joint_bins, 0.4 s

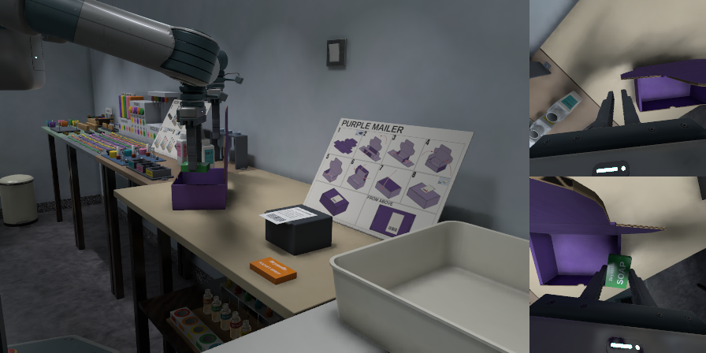R joints 71 23 -91 108 -109 88 -72, 517 -47 138, 0 -1 -100, -39 -92 1, 50. L joints 85 38 -100 93 85 -77 40, 642 232 182, 0 1 -100, -26 -97 -1, 18. Torso joints 821. Base. Camera 312 -1297 386, 31 92 -22, 95 -32 0

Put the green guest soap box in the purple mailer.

114 111 116 91 112 108 99 91 128 128 128 128 128 128 128 35 128 128 128 128
